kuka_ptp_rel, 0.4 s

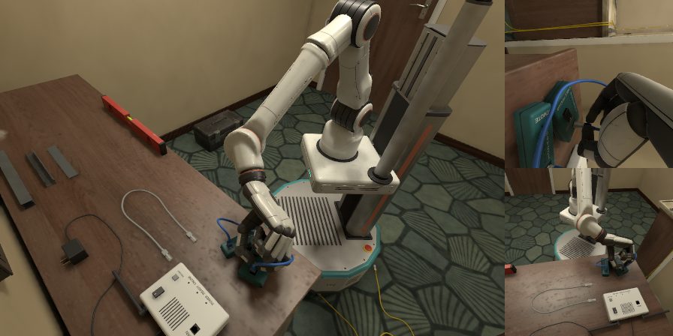R joints -39 22 107 62 63 163, 431 552 833, 37 66 -65, -85 52 4, 0, tips 24 51 155, 26 80 157, 10 62 95, -14 59 85, -30 57 78. Torso joints 345. Camera 480 824 1402, -7 -73 -68, -100 3 7

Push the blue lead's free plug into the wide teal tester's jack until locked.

PTP_REL {A1 -0.43, A2 0.49, A3 -0.49, A4 0.35, A5 -0.39, A6 0.19}
GRIP(0.5)
